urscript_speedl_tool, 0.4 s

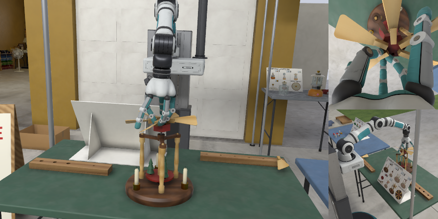R -12 261 980, -4 100 2, 91 4 -41, 9, tips 0 -12 146, 100 -32 140, 7 10 146, -7 10 147, -90 -29 145. Base. Camera 529, 1 22 98, 100 -3 0

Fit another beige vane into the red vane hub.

speedl(in_tool([0.000, -0.001, -0.001, 0.00, 0.00, 0.02]), a=5)
rq_move(238)
set_thumb([0.003, -0.042, 0.025])
set_index([0.000, 0.000, 0.000])
set_middle([0.006, 0.030, 0.013])
set_ring([-0.011, 0.037, 0.019])
set_little([0.000, 0.000, 0.000])
set_base([0.000, 0.000, 0.000])
